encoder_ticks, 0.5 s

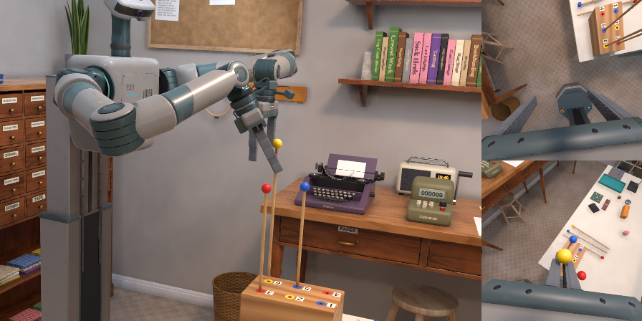R joints 79 41 -64 115 -110 88 -140, 659 -150 425, 44 23 -87, 47 -88 0, 7. L joints 106 33 -97 118 -78 85 -97, 509 119 404, 0 0 -100, 0 -100 0, 128. Torso joints 850. Camera 1140 -1490 705, -39 90 -19, 91 41 5
2950,2517,1316,3352,796,3045,458,7,3253,2429,944,3391,1165,3021,947,128,850

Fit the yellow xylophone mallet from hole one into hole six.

2936,2520,1310,3354,781,3033,458,0,3253,2429,944,3391,1165,3021,947,128,850
